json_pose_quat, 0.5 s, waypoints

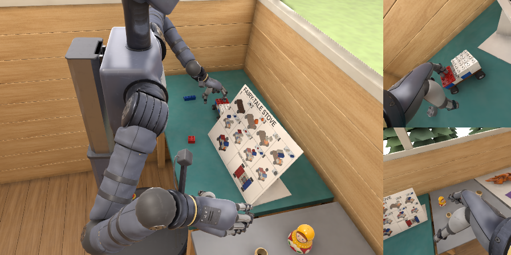R 255 -444 1141, 30 64 -71, 90 -43 0, 96, tips 15 -12 123, 21 106 124, 4 106 125, -13 107 122, -28 104 102. L 379 353 847, 8 1 -100, -99 -10 -8, 80, tips 15 1 125, 23 -98 125, 7 -91 123, -10 -40 66, -22 -39 59. Base. Camera 113 -822 1723, 10 74 -67, 99 -9 5
{"right": {"position": [0.255, -0.444, 1.141], "rotation": [0.206, -0.780, -0.494, -0.324], "gripper": 0.096, "thumb": [0.015, -0.012, 0.123], "index": [0.021, 0.106, 0.124], "middle": [0.004, 0.106, 0.125], "ring": [-0.013, 0.107, 0.122], "little": [-0.028, 0.104, 0.102]}, "left": {"position": [0.379, 0.353, 0.847], "rotation": [0.030, -0.741, 0.671, -0.026], "gripper": 0.080, "thumb": [0.015, 0.001, 0.125], "index": [0.023, -0.098, 0.125], "middle": [0.007, -0.091, 0.123], "ring": [-0.010, -0.040, 0.066], "little": [-0.022, -0.039, 0.059]}, "base": [0.000, 0.000, 0.000]}

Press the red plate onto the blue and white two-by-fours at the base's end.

{"right": {"position": [0.259, -0.441, 1.143], "rotation": [0.206, -0.781, -0.494, -0.321]}, "left": {"position": [0.375, 0.356, 0.887], "rotation": [0.002, -0.743, 0.669, -0.001], "index": [0.023, -0.093, 0.125], "middle": [0.006, -0.095, 0.126], "ring": [-0.010, -0.040, 0.067], "little": [-0.021, -0.039, 0.059]}}
